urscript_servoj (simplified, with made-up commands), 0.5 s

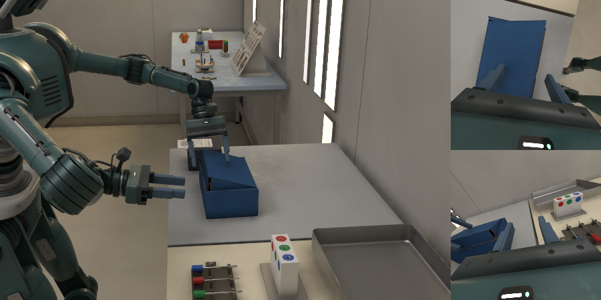R joints 65 51 -120 134 -38 -95 114, 423 -187 1004, 99 -3 -13, -4 -100 -6, 50. L joints 70 34 -79 89 88 -62 -40, 515 49 970, 9 -49 -87, -100 -2 -10, 84. Torso joints 471. Base. Camera 411 -1268 1521, 10 92 -37, 99 -11 0
right: servoj([1.1379, 0.8834, -2.0928, 2.3361, -0.6668, -1.6625, 1.9981])
right: rq_move(138)
left: servoj([1.2291, 0.5853, -1.3873, 1.5565, 1.5303, -1.0852, -0.6949])
left: rq_move(61)
set_torso([0.471])
set_base([0.000, 0.000, 0.0000])

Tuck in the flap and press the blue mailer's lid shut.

right: servoj([1.1378, 0.8820, -2.0921, 2.3349, -0.6655, -1.6631, 1.9979])
left: servoj([1.2199, 0.6440, -1.4251, 1.6983, 1.4993, -1.0618, -0.5892])
set_base([0.000, 0.000, -0.0001])
